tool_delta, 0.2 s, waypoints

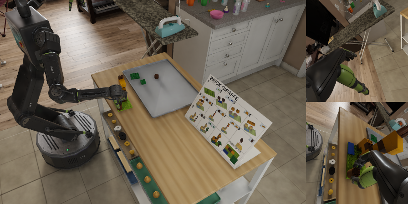R -210 1025 1064, 1 100 0, 1 0 100, 23, tips 15 26 124, 24 64 125, 6 65 125, -10 43 56, -22 42 51. L -580 735 1827, 0 100 0, -76 0 -65, 96, tips 15 12 123, 21 -106 124, 4 -106 125, -13 -107 122, -28 -104 102. Base. Camera 1070, 0 69 73, 100 0 0

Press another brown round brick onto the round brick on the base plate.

R501499504500501500485t502513497i498494498m500494498r500499500l500500500 L501500500500500500500 B500500500
